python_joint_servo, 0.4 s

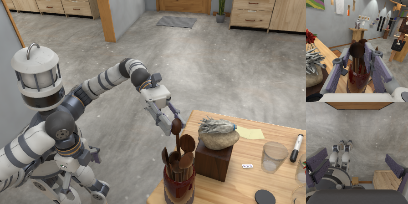R joints 170 38 65 85 -45 -111 45, 345 -220 97, 0 0 -100, 0 -100 0, 120. L joints 139 20 94 73 -96 -28 -143, 583 -68 250, 71 -71 -5, -70 -70 14, 34. Torso joints 402. Camera 721 -526 746, -30 70 -65, 94 34 -6
right.servo_j([2.962, 0.665, 1.142, 1.490, -0.777, -1.931, 0.788])
right.gripper.move(0.120)
left.servo_j([2.429, 0.349, 1.638, 1.280, -1.675, -0.486, -2.493])
left.gripper.move(0.034)
torso.move(0.402)

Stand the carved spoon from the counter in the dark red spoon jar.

right.servo_j([2.953, 0.665, 1.138, 1.494, -0.779, -1.924, 0.788])
left.servo_j([2.357, 0.334, 1.574, 1.345, -1.828, -0.444, -2.367])
left.gripper.move(0.028)
torso.move(0.404)
